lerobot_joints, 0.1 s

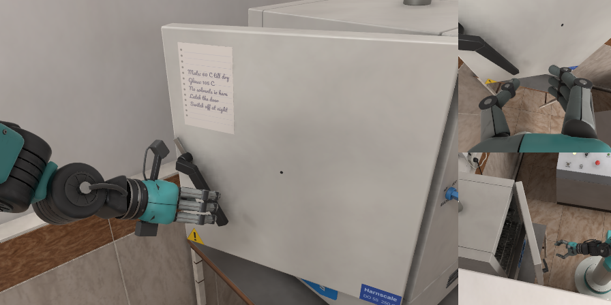R joints 48 4 144 36 -18 108, 159 -413 1124, 3 -87 -49, -95 -18 26, 44, tips 0 -31 122, 19 28 123, 0 28 123, -19 28 123. Camera -307 -147 1505, 72 -51 -47, -60 -80 -4
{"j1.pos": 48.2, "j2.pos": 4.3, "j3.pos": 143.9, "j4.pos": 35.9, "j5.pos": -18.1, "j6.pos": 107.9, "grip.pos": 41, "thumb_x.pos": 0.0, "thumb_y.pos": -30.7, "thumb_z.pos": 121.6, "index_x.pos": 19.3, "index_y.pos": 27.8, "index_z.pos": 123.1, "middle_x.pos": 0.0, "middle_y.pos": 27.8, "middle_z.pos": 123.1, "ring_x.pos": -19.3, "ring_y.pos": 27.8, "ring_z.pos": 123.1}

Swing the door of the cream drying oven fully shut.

{"j1.pos": 44.9, "j2.pos": 13.5, "j3.pos": 144.0, "j4.pos": 39.7, "j5.pos": -29.0, "j6.pos": 103.6, "grip.pos": 43, "thumb_x.pos": 0.0, "thumb_y.pos": -29.7, "thumb_z.pos": 121.6, "index_x.pos": 19.3, "index_y.pos": 28.8, "index_z.pos": 123.0, "middle_x.pos": 0.0, "middle_y.pos": 28.8, "middle_z.pos": 123.0, "ring_x.pos": -19.3, "ring_y.pos": 28.8, "ring_z.pos": 123.0}
